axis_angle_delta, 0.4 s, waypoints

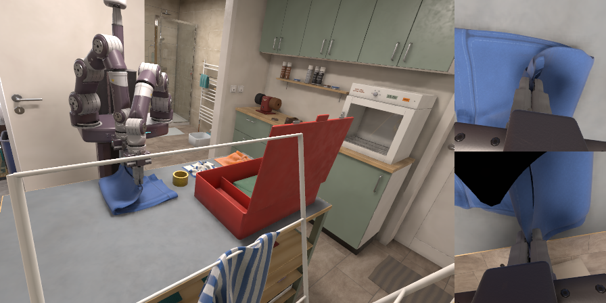R 286 -85 942, 1 -2 -100, -1 -100 2, 7. L 476 -83 943, 16 -2 -99, 1 -100 2, 5. Base. Camera 1310 -360 1462, -70 61 -38, 61 78 13

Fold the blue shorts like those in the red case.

right position: 0.1 1.0 -1.2; rotation: -1.00 -0.01 -0.04 12.5; gripper: 0.5
left position: 0.0 1.1 -1.0; rotation: -0.99 -0.02 -0.16 11.9; gripper: 0.4
